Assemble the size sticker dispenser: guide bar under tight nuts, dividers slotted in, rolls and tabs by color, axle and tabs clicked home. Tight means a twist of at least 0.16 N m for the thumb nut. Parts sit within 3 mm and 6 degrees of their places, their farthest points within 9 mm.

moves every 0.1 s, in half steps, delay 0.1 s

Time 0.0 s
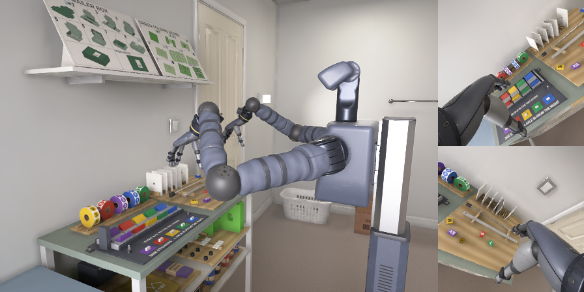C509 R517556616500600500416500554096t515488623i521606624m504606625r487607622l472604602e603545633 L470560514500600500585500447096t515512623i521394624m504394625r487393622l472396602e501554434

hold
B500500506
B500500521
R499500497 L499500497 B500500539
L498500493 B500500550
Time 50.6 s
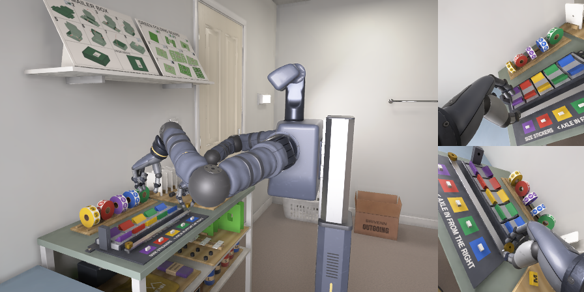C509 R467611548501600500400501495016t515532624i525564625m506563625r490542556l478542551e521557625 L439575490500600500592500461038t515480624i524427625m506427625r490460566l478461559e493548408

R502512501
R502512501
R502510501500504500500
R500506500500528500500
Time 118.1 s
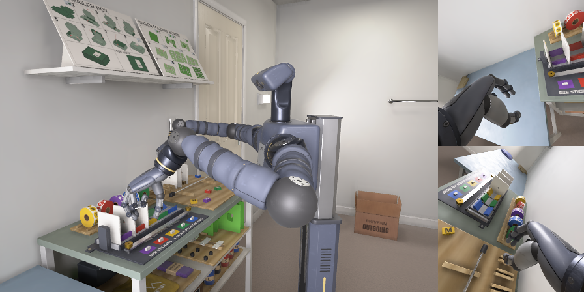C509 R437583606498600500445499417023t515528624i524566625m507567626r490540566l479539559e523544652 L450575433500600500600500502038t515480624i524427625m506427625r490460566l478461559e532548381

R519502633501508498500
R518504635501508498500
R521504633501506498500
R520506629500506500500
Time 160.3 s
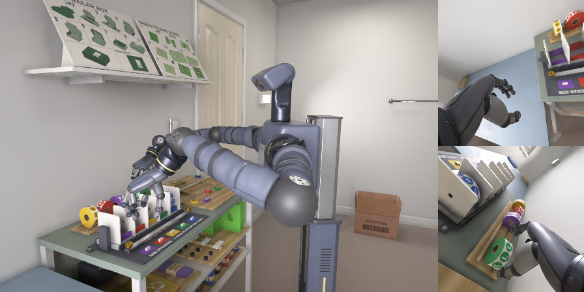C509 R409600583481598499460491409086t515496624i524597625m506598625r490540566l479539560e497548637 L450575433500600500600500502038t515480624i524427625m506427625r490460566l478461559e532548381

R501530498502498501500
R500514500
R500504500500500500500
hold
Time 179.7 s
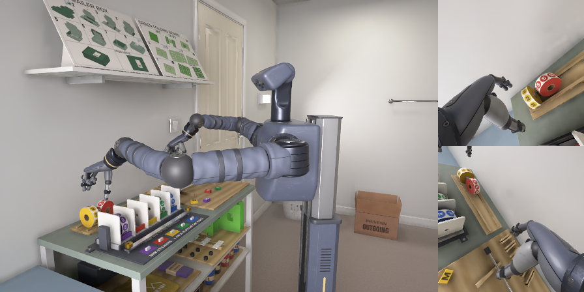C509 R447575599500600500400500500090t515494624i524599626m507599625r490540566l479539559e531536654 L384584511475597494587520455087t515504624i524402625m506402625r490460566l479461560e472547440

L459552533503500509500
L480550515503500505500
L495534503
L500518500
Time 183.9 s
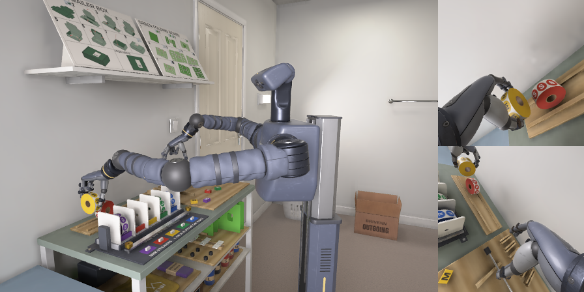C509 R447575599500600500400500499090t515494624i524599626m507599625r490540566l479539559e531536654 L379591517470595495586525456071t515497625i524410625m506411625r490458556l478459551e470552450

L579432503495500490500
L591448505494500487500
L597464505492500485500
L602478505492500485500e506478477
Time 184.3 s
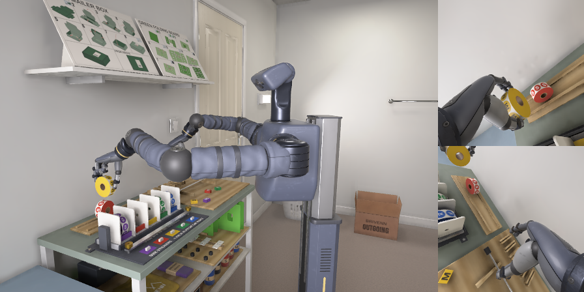C509 R447575599500600500400500499090t515494624i524599626m507599625r490540566l479539559e531536654 L395576517477597492588517456071t515497625i524410625m506411625r490457556l478459551e471543443

Re498502499 L604490505492500485500e507478479
L597514505492500485500e506490481
L583544505494502487500
L560568503495500490500
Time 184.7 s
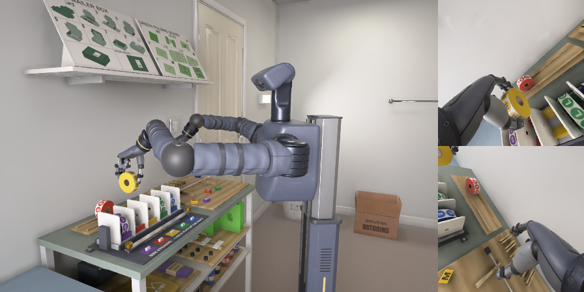C509 R447575599500600500400500500090t515494624i524599626m507599625r490540566l479539559e531536654 L417574518487598487589506455071t515497625i524410625m506411625r490457556l478459551e472539438

L537590502
L521590501499500496500
L511572499
L504544501
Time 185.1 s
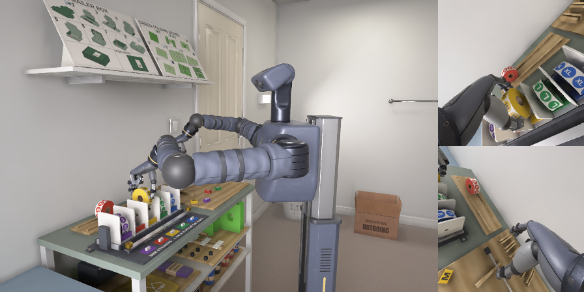C509 R447575599500600500400500500090t515494624i524599626m507599625r490540566l479539559e531537654 L427591519491598485589501455071t515497625i524410625m506411625r490457556l478459551e473548436

L502522501
L500510500
L500502500
hold
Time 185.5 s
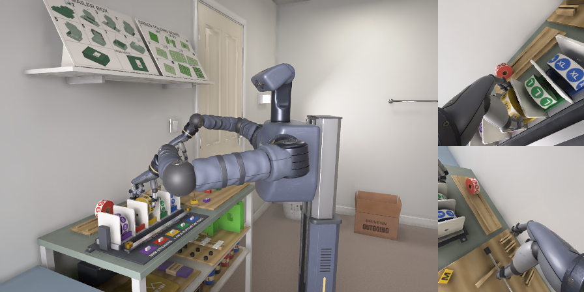C509 R447575599500600500400500500090t515494624i524599626m507599625r490540566l479539559e531537654 L427598519492598485589500455071t515497625i524410625m506411625r490457556l478459551e473552436

hold
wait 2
L498506499
L498514499e501498498
L500520500e501502498
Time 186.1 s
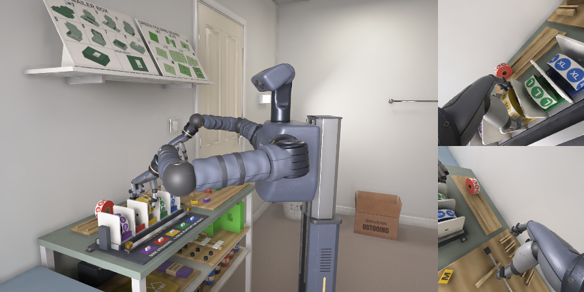C509 R447575599500600500400500500090t515494624i524599626m507599625r490540566l479539559e531537654 L427598519492598485589500455071t515497625i524410625m506411625r490457556l478459551e473552436

L500520500
L500518500
L500510500
hold
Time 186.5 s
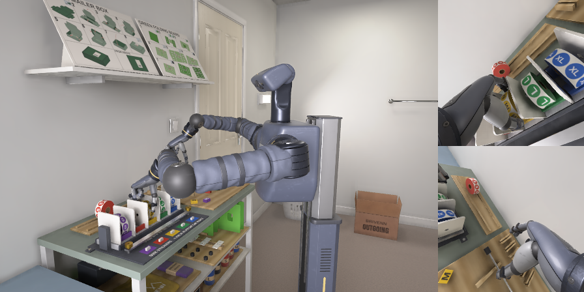C509 R447575599500600500400500500090t515494624i524599626m507599625r490540566l479539559e531537654 L427603519492598485589500455071t515497625i524410625m506411625r490457556l478459551e473553436

Lt499485500i500508500m500507500
hold
hold
Lt500493500i500504500m500504499
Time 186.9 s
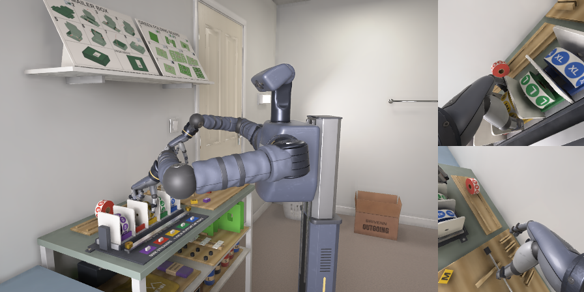C509 R447575599500600500400500500090t515494624i524599626m507599625r490540566l479539559e531537654 L427603519492598485589500455071t514497625i524410625m506410625r490457556l478459551e473553436

L500498500t501500500i499500500m500500499
Lt501501500i500498500m500499500
L500496500t501502500i500497500m500497500
L500490500t500503500i500496500m500496500
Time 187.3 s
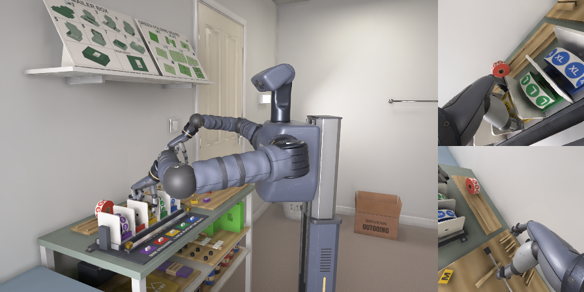C509 R447575599500600500400500500090t515494624i524599626m507599625r490540566l479539559e531537654 L427603519492598485589500455074t515498624i524409625m507410625r490457556l478459551e473553436

L500482500t500507500i500493500m500492500r500501502l500501501
L500474500i500494500r500504504l501503503
L502470501r500501505l501502505
L503478499r500501503
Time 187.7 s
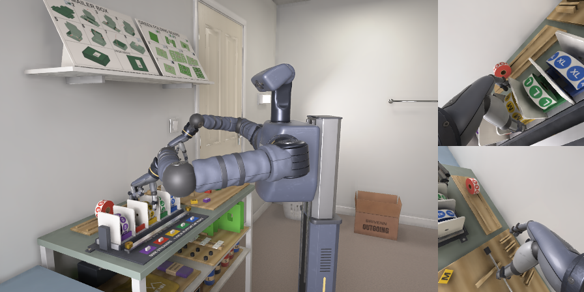C509 R447575599500600500400500500090t515494624i524599626m507599625r490540566l479539559e531537654 L426600519492599485589500455088t515505624i524402625m507402625r490459558l478460552e473552436

Lr499499504
Ll500500504
Lr500499503
R499500497500498500500t500501500 L500498500r500500502l500500502
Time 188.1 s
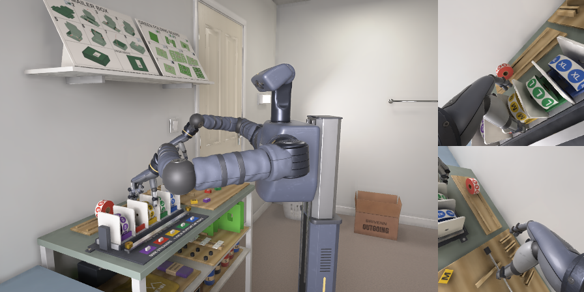C509 R447575599500600500400500500090t515494624i524599626m507599625r490540566l479539559e531537654 L427597519492598485589500455090t515506624i524401625m507401625r490459563l479461557e473550436

R488504485500492500500t500505501i499498500m500498500 L501478498l501500501
R473510472502484501500t500502500m500499500 L501456490r500501501
R456514454504476501500t500505501i500498500m500497500 L510438459503494499500
R443518439503470503500t500499500i500501500m499500500 L517428425505488497500r500501501e523464438
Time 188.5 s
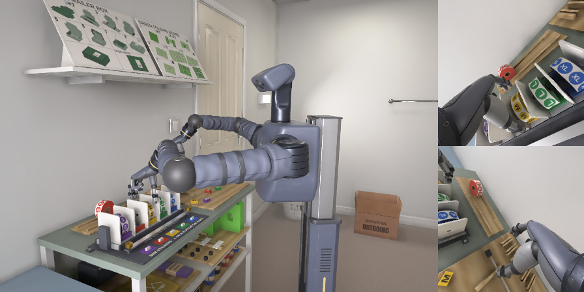C509 R444576596500600500400500493085t515497625i523597626m507598625r490540566l479539559e527536653 L427592518492598485589500455090t515506624i524401625m507401625r490459565l479461559e473548435

R437520430505466504500i500501500m500501500 L524436396505482497500e536468413
R438520428505464504500m500501500 L530452379506480496500e554478402
R437522430504464506500 L534468372506480496500e565492395
R436522432503464505500 L533476370508480496500
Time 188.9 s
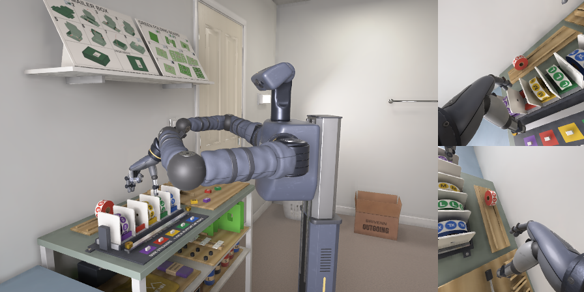C509 R431580582498600504405499469086t515496625i524598626m506598625r490540566l479539559e512531646 L432579498495599488594501465090t515506624i524401625m507401625r490460566l479461560e481542418

R436522432503464505500 L533482370507478498500
R436520432502466507500 L534488368507478498500
R436520432502466507500e465504471 L534492368508478496500e606498415
R438520435502464507500 L534496368508480496500e613498426
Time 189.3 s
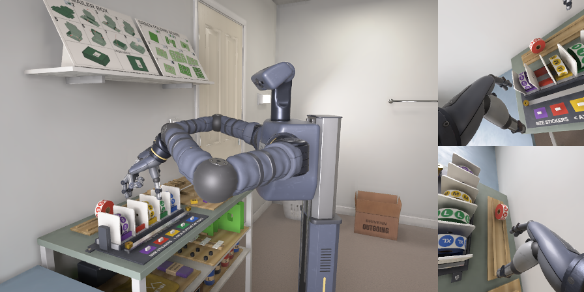C509 R417585567493600505416497446087t515496625i523598626m506598625r490540566l479539559e497531636 L439575470498600493598501480090t515506624i524401625m507401625r490460566l479461560e499543397

R436520434504464506500 L534498374505480497500e613500439
R436520432502464507500 L531500382504480499500
R436522434500466506500 L525502407504484499500
R437522437500466506500 L517502436503490499500
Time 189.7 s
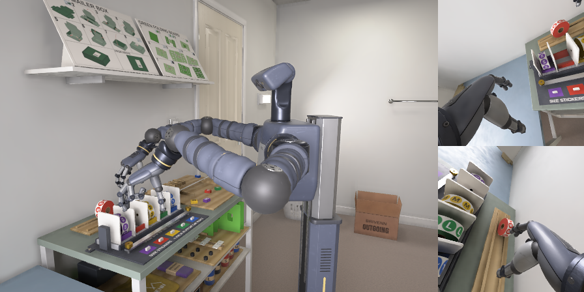C509 R403589553488599504434495425087t515496625i523598626m506598625r490540566l479539559e483535622 L446574443499600498600501496090t515506624i524401625m507401625r490460566l479461560e524543383

R437520437502464507500 L508500465503494499500
R440520440501466509500 L503500484
R451518452500474506500 L500500494
R463512465499482504500 L501500498
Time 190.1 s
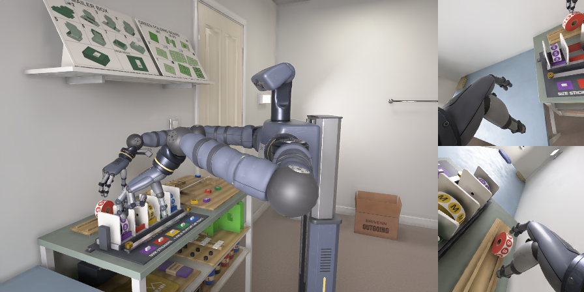C509 R390594539483599501455493411087t515496625i523598626m506598625r490540566l479539559e473544604 L449575434500600500600500501090t515506624i524401625m507401625r490460566l479461560e533543381

R479506480499488504500
R492502493
R497500501
hold
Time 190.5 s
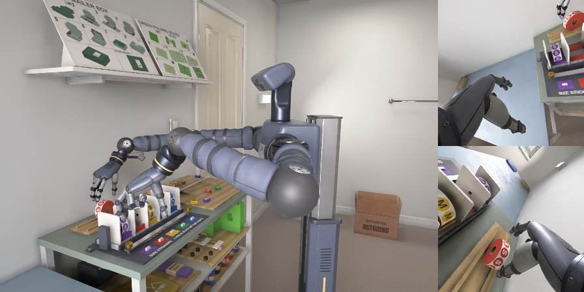C509 R384596533482598498464492407087t515496625i523598626m506598625r490540566l479539559e470547593 L449575433500600500600500501090t515506624i524401625m507401625r490460566l479461560e533543381

R498500499
hold
hold
hold
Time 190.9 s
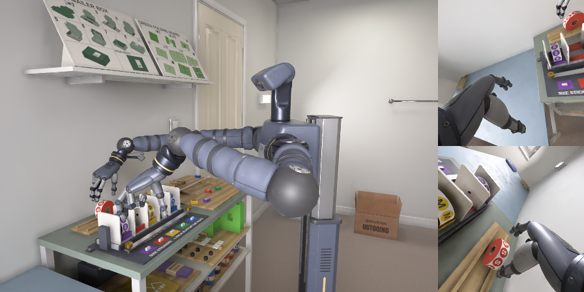C509 R384596533481598498464492407087t515496625i523598626m506598625r490540566l479539559e469547593 L449575434500600500600500501090t515506624i524401625m507401625r490460566l479461560e533543381

R500520500500498500500
R500542500
R500552500
R499546502501500503500
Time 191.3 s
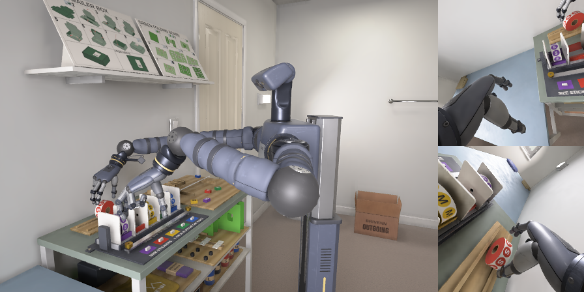C509 R384600533481598498465492407087t515496625i523598626m506598625r490540566l479539559e469550592 L449575434500600500600500501090t515506624i524401625m507401625r490460566l479461560e533543381

R499530502
R500514500
hold
hold
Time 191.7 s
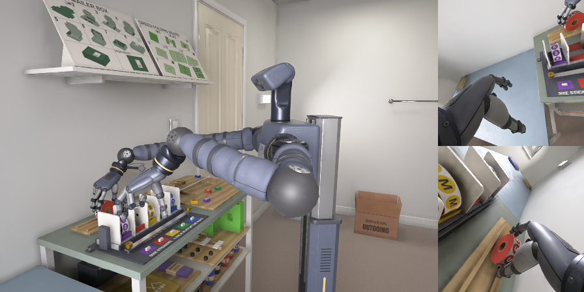C509 R384607533480598499465492407087t515496625i523598626m506598625r490540566l479539559e470554591 L449575434500600500600500501090t515506624i524401625m507401625r490460566l479461560e533543381

hold
Rt500503500i500496500m500495500
hold
Ri500496500m500495500
Rt500502500i500496500m500495500
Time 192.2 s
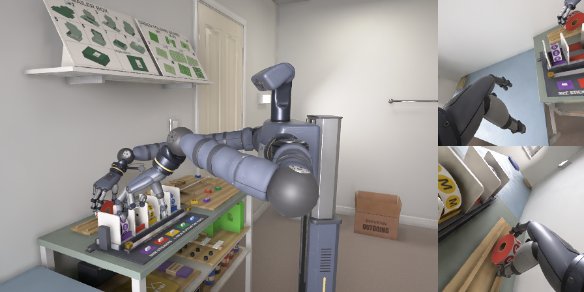C509 R384607533480598499465492407080t515499625i523594626m506594625r490540566l479539559e470554591 L449575434500600500600500501090t515506624i524401625m507401625r490460566l479461560e533543381

Rm500495500
Rt500502500i500496500m500495500
Ri500496500m500495500
Rt500497500m500501500
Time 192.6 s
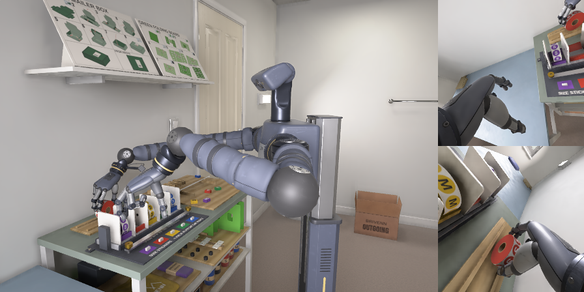C509 R384607533480598499465492407075t515500625i523591626m506589625r490540566l479539559e470554591 L449575434500600500600500501090t515506624i524401625m507401625r490460566l479461560e533543381

Rt500501500i500501500m500499500
Rt500509500i500499500m500496499r500500499l500500499
Rt500515501i500495500m500493499r500500497l500500497
Rt500515501i500493500m500492499
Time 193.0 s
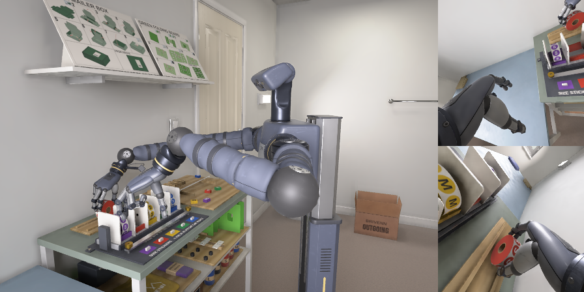C509 R384607533480598499465492407073t515500625i523589626m506588625r490540566l479539559e470554591 L449575434500600500600500501090t515506624i524401625m507401625r490460566l479461560e533543381

Rt500515500i500491500m500490499r500500497l501500497
Rr500500497
Ri499492500m500491499r500500497l501501498
Rt501516500i499493500r500500497l500500498
hold
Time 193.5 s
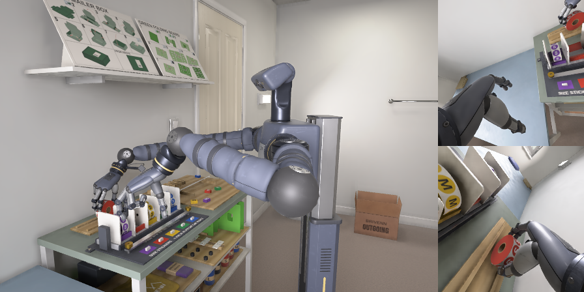C509 R384607533480598499465492407071t515501625i524588626m506587625r490540561l479540554e470554591 L449575434500600500600500501090t515506624i524401625m507401625r490460566l479461560e533543381

R502488501r500501497l500500498
R502468501e499476508
R503438497500506500500e499460515
R511410491500514500500r499501499l500501499e502442524 Le500502500
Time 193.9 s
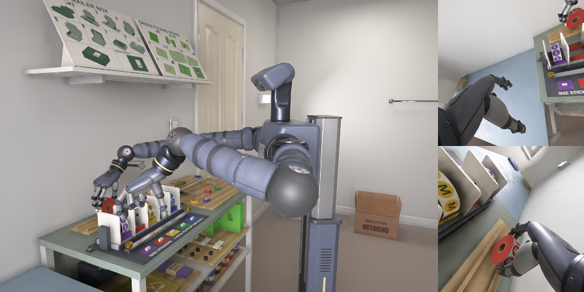C509 R384604533480598499465492407071t516501625i523588626m506587625r490541558l479540552e470552592 L449575434500600500600500501090t515506624i524401625m507401625r490460566l479461560e533543381

R522400480501528498500e506426527
R530408472503542499500e511412525
R539428465503552499500r500501499l500501499e511406510
R542444462501556498500e510408491
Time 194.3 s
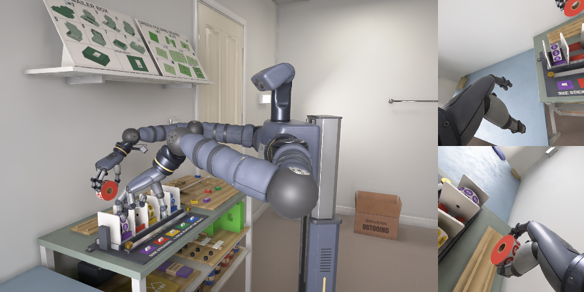C509 R389583529481598505444493418071t516501625i523588626m506587625r490542557l478541551e471537597 L449575434500600500600500501090t515506624i524401625m507401625r490460566l479461560e532543381

R541460459501558496500
R541470461501560496500
R541478461501560496500
R540482463501558498500
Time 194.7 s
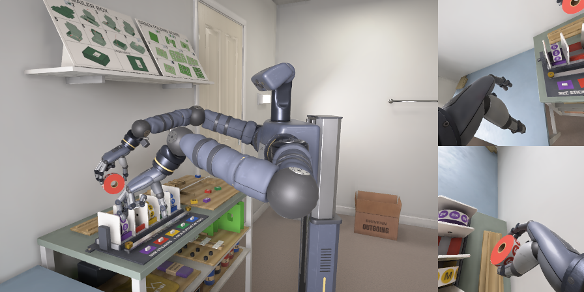C509 R398575521487598513414495449071t516501625i523588626m506587625r490542556l478542551e473520593 L449575434500600500600500501090t515506624i524401625m507401625r490460566l479461560e532543381

R540488463501558498500e504462432
R540490463499558496500e505468423 Le502494501
R541494461499558496500
R540498463501558496500
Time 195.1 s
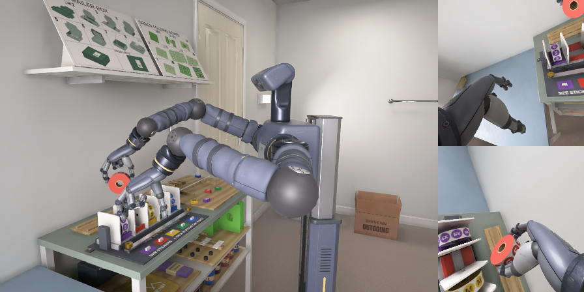C509 R406573514494598517401497484071t516501625i523588626m506587625r490542556l478542551e474511579 L449575434500600500600500501090t515506624i524401625m507401625r490460566l479461560e532543381

R540514463501558498500e496514423
R539534465499558497500e487546432
R534562469499550497500e480578447
R524588479499536497500e477600463
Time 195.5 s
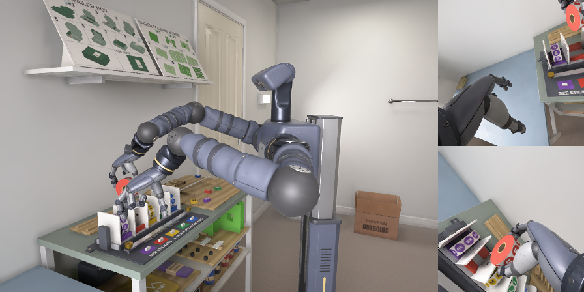C509 R416578505505598517405499531071t516501625i523588626m506587625r490542556l478542551e473514563 L449575434500600500600500501090t515506624i524401625m507401625r490460566l479461560e533542381

R515592488501522498500e482596477
R508576494501510498500e489576488
R503550499500504500500e494554498
R502526501e497532503
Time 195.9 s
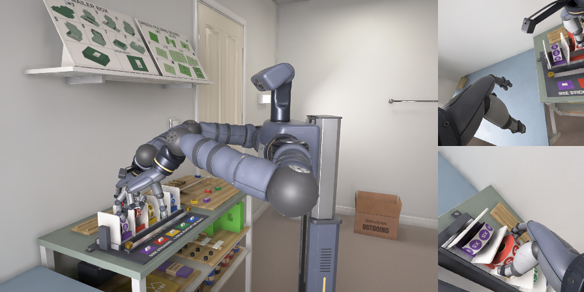C509 R419595503509598516411501545071t516501625i523588626m506587625r490542556l478542551e469534557 L449575434500600500600500501090t515506624i524401625m507401625r490460566l479461560e533542381

R502510501e497518501
Re499514504
Rt499516500i500493500
R500500500e499512502
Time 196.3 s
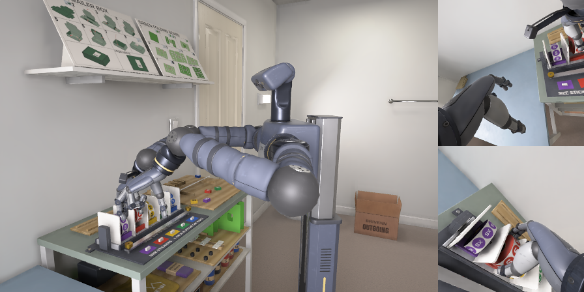C509 R419598503508598516411500545071t516501625i523588626m506587625r490542556l478542551e469539558 L449575434500600500600500501090t515506624i524401625m507401625r490460566l479461560e533542381

Re499514502
hold
hold
hold
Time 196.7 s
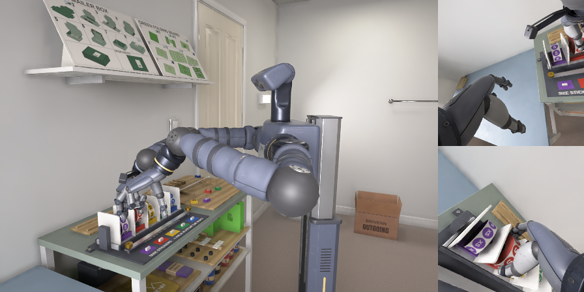C509 R419598502508598516411500545071t515501624i524588626m506587625r490542556l478542551e469541558 L449575434500600500600500501090t515506624i524401625m507401625r490460566l479461560e533542381

R495506503
R492514504
R495522503t501516501e501526498 Le500500500
R498522499e499530496
R500518500
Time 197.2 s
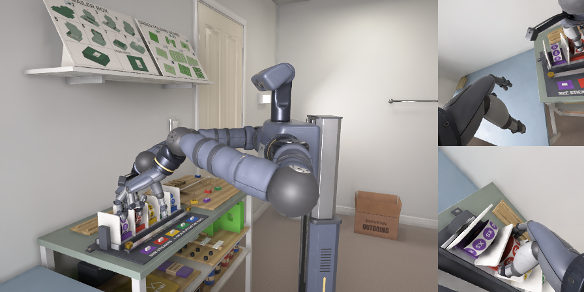C509 R418601503508598516411500545071t515501624i524588626m506587625r490542556l478542551e469544558 L449575434500600500600500501090t515506624i524401625m507401625r490460566l479461560e533543381

R502510501
hold
hold
hold
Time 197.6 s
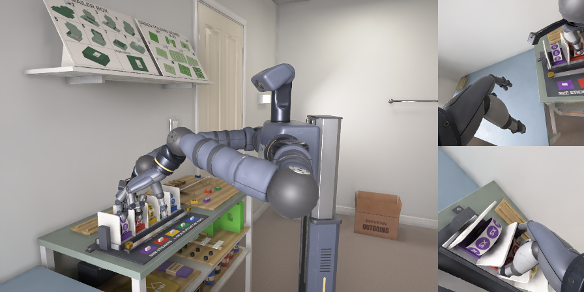C509 R418603503508598516411500545071t515501625i524588626m506587625r490542556l478542551e469547558 L449575434500600500600500501090t515506624i524401625m507401625r490460566l479461560e533543381

Rt501512500i499495500m500494499
R500498500t500504500i500498500m500498500
Rt500499500i500501500m500501500
R500496500t500498500i500502500m500502500
R500490500t500497500i500503500m500503500
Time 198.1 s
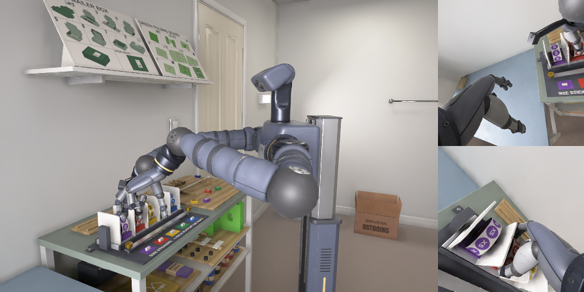C509 R418603503508598516411500545074t515499624i524589625m507588625r490542556l478542551e469547558 L449575434500600500600500501090t515506624i524401625m507401625r490460566l479461560e533543381

R500482500t500496500i500504500m500504500
R500474500t500495500i500509500m500511500r500500503l500499504
R500468500t500498500i500508500r500499504l500499503
R499478502r500500505l501498506
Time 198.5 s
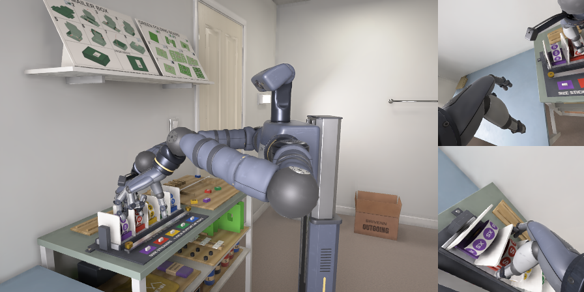C509 R418599503508598516411500545087t515494624i524597626m507596625r490542558l478541553e468545558 L449575434500600500600500501090t515506624i524401625m507401625r490460566l479461560e533543381

Rr500499505l500499503
Rr500500503l500500503
R500500500r500500502l500500502
R500498500r500500502
R502488501l501500501
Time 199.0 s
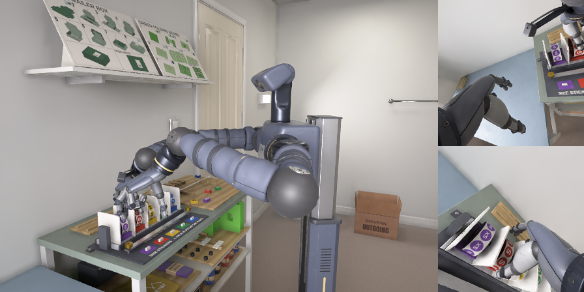C509 R418597503508598516411500545090t515495624i524599625m507600625r490542563l478540558e468543558 L449575434500600500600500501090t515506624i524401625m507401625r490460566l479461560e533543381

R502476501l501500501
R500470500r500499501
R500472500
R500482500r500499501
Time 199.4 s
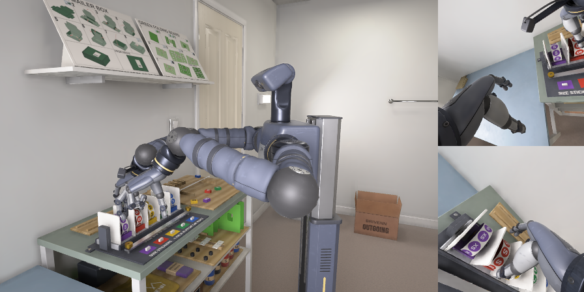C509 R418593503508598516411500545090t515495624i524599625m507600625r490541565l479539559e468541559 L449575434500600500600500501090t515506624i524401625m507401625r490460566l479461560e533543381

R500494500
hold
hold
R502498501e501494498 L500498500e501492498
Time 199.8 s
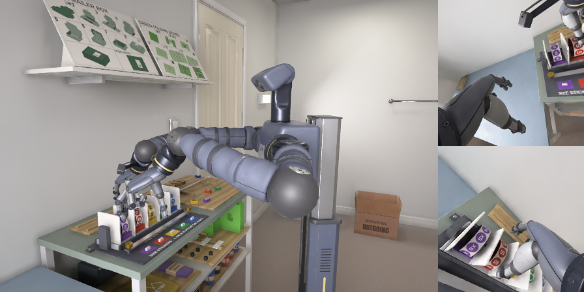C509 R418591503508598516411500545090t515495624i524599625m507600625r490540566l479539559e468540558 L449575434500600500600500501090t515506624i524401625m507401625r490460566l479461560e533543381

R502490501e499488497 L500490500e501486498
R500480500e501478498 L502480501e501478498
R500470500e501470498 L502472501e498470499
R500460500e501464498 L500460500e498466499
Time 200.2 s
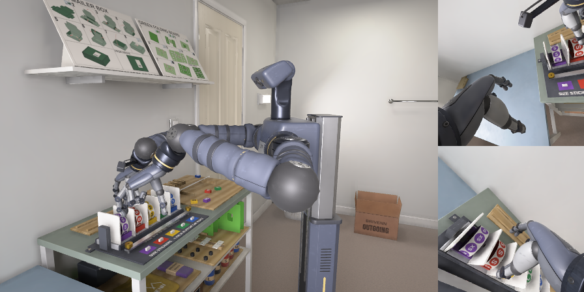C509 R418588503508598516411500545090t515495624i524599625m507600625r490540566l479539559e468538558 L449572434500600500600500501090t515506624i524401625m507401625r490460566l479461560e533540381

R500454500e500462500 L500454500e496466501
R499458502e500462500 L502458501e497464501
R501464503e500464500 L502464501e498464499
R502470501e500468500 L500468500e500468500
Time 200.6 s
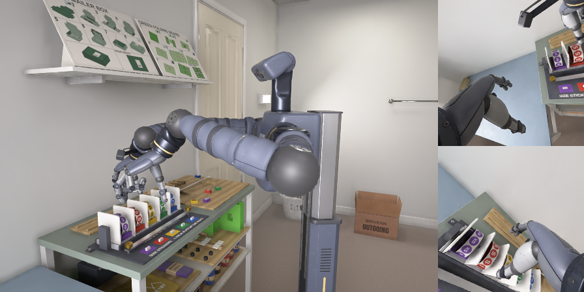C509 R418579503508598516411500545090t515495624i524599625m507600625r490540566l479539559e469530558 L449563434500600500600500501090t515506624i524401625m507401625r490460566l479461560e532533381

R500472500e500470500 L500472500e498470499
R500468500e500466500 L499468502e498466499
R500460500e501462498 L499460502e498460499
R500462500e501466498 L500462500e498464499
